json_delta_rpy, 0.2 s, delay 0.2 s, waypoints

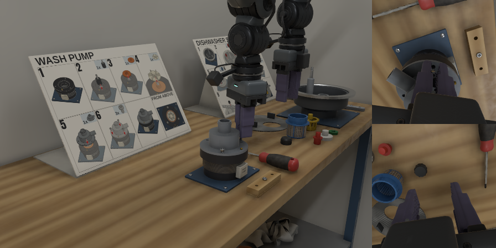R 390 -213 150, 0 0 -100, 10 99 0, 46. L 397 -5 102, 0 0 -100, -87 50 0, 10. Base. Camera -4 689 374, 61 -73 -31, -77 -64 0

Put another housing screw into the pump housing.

{"right": {"position": {"x": 0.1, "y": 0.0, "z": 0.0}, "rotation": {"roll": -0.1, "pitch": 0.0, "yaw": -0.3}}, "left": {"position": {"x": 0.3, "y": -0.1, "z": -2.2}, "rotation": {"roll": -0.2, "pitch": -0.1, "yaw": 1.0}, "grip": 0.00}, "base": {"forward": 0.2, "left": -0.1, "turn_left": 0.0}}
